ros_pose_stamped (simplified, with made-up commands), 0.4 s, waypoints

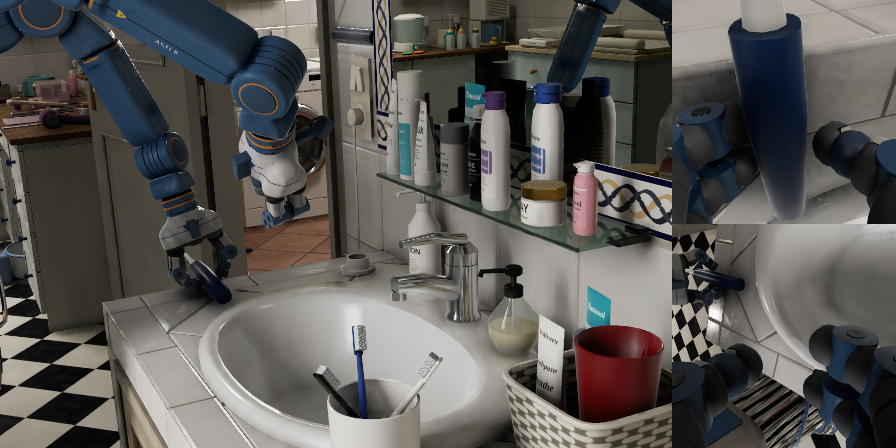R 529 -325 248, 18 61 -77, 17 -79 -59, 24, tips 0 -24 116, 15 23 117, -15 23 117. L 534 56 32, 22 -20 -96, 97 -1 22, 32, tips 0 27 114, 15 -27 116, -15 -27 116. Camera 139 -1421 524, 39 88 -27, 91 -41 -5
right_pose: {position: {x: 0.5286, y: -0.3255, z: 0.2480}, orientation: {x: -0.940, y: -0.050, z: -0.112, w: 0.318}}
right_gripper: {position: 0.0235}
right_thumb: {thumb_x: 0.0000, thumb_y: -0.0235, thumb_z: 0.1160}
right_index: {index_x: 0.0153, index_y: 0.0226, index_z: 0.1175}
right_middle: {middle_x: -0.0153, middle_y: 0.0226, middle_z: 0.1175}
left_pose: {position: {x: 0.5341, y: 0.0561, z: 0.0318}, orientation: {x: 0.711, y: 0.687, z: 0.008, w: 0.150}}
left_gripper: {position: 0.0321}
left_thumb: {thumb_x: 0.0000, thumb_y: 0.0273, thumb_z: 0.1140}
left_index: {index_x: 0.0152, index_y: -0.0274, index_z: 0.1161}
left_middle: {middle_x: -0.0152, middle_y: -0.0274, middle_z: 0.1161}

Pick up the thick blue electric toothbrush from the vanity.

right_pose: {position: {x: 0.5288, y: -0.3255, z: 0.2478}, orientation: {x: -0.940, y: -0.050, z: -0.112, w: 0.318}}
right_gripper: {position: 0.0233}
right_thumb: {thumb_x: 0.0000, thumb_y: -0.0245, thumb_z: 0.1159}
right_index: {index_x: 0.0153, index_y: 0.0222, index_z: 0.1178}
right_middle: {middle_x: -0.0153, middle_y: 0.0222, middle_z: 0.1178}
left_pose: {position: {x: 0.5345, y: 0.0561, z: 0.0314}, orientation: {x: 0.711, y: 0.687, z: 0.008, w: 0.150}}
left_gripper: {position: 0.0081}
left_thumb: {thumb_x: 0.0000, thumb_y: 0.0063, thumb_z: 0.1022}
left_index: {index_x: 0.0152, index_y: -0.0080, index_z: 0.1077}
left_middle: {middle_x: -0.0152, middle_y: -0.0087, middle_z: 0.1076}
